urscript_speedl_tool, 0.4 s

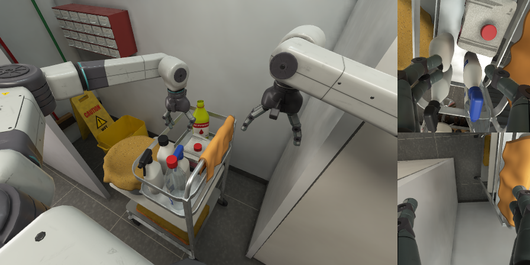R 202 375 379, 0 100 0, -88 0 48, 126, tips 0 -75 146, 12 74 147, -12 74 147. L -83 501 548, -1 100 0, 95 1 -31, 58, tips 0 38 146, 12 -37 146, -12 -37 147. Camera 1546, -1 70 71, 100 1 0

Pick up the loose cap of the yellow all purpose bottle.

speedl(in_tool([0.000, 0.000, 0.000, 0.00, 0.00, 0.00]), a=5) # right
rq_move(0) # right
set_thumb([0.000, 0.000, 0.000]) # right
set_index([0.000, 0.000, 0.000]) # right
set_middle([0.000, 0.000, 0.000]) # right
speedl(in_tool([0.063, 0.133, 0.107, 0.00, -0.02, -1.29]), a=5) # left
rq_move(137) # left
set_thumb([0.000, 0.000, 0.000]) # left
set_index([0.000, 0.000, 0.000]) # left
set_middle([0.000, 0.000, 0.000]) # left
